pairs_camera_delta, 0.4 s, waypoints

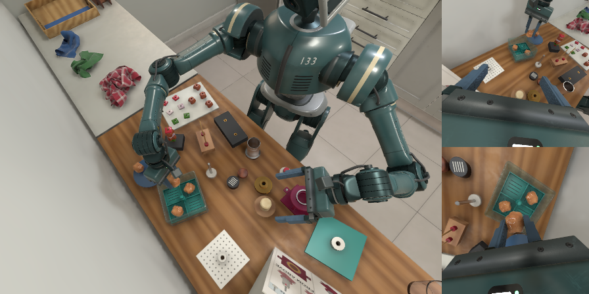R -162 112 768, 16 59 79, -46 75 -47, 34. L 158 131 599, -79 24 57, 14 -82 55, 110. Base. Camera 866, -7 -48 -88

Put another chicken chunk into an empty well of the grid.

R: position x=+42 y=+50 z=+4 rotation rx=-0.2 ry=-1.7 rz=-2.2 grip=-3 | L: position x=+0 y=+0 z=+0 | base forward=+0 left=+0 turn_left=+0.0
